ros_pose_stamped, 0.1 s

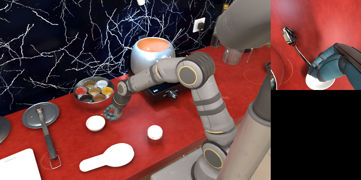R 530 191 56, 73 48 -49, -49 -12 -86, 0, tips 13 34 104, 17 44 104, 3 43 105. Camera -167 443 810, 66 -38 -65, -50 -86 0
pose: {position: {x: 0.5297, y: 0.1913, z: 0.0556}, orientation: {x: -0.721, y: 0.473, z: -0.203, w: 0.464}}
gripper: {position: 0.0000}
thumb: {thumb_x: 0.0128, thumb_y: 0.0343, thumb_z: 0.1035}
index: {index_x: 0.0172, index_y: 0.0441, index_z: 0.1045}
middle: {middle_x: 0.0032, middle_y: 0.0431, middle_z: 0.1048}

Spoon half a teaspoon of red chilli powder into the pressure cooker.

pose: {position: {x: 0.5522, y: 0.2066, z: 0.0957}, orientation: {x: -0.715, y: 0.463, z: -0.218, w: 0.475}}
gripper: {position: 0.0005}
thumb: {thumb_x: 0.0145, thumb_y: 0.0506, thumb_z: 0.0964}
index: {index_x: 0.0167, index_y: 0.0341, index_z: 0.0999}
middle: {middle_x: 0.0037, middle_y: 0.0372, middle_z: 0.1019}
